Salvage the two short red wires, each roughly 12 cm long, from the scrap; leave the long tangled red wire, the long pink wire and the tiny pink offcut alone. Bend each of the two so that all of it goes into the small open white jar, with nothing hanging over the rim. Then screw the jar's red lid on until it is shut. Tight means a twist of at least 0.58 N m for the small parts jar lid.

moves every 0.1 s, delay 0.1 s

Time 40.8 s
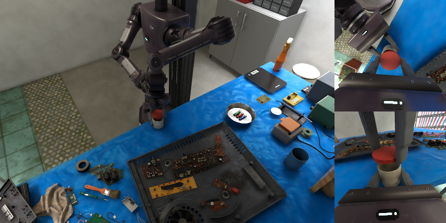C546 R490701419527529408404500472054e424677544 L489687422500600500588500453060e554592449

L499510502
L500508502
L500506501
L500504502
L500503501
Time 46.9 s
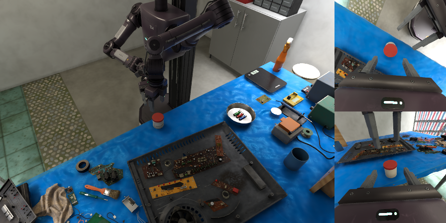C546 R484685439527529408404500472077e408676557 L489671422500600500553500585072e552580459

hold
hold
hold
hold
hold
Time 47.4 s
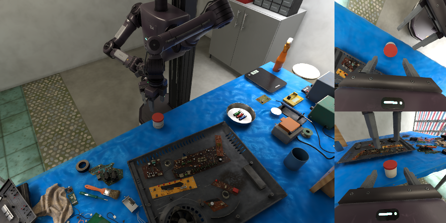C546 R484685439527529408404500472077e408676557 L489671422500600500553500585072e552580459

done
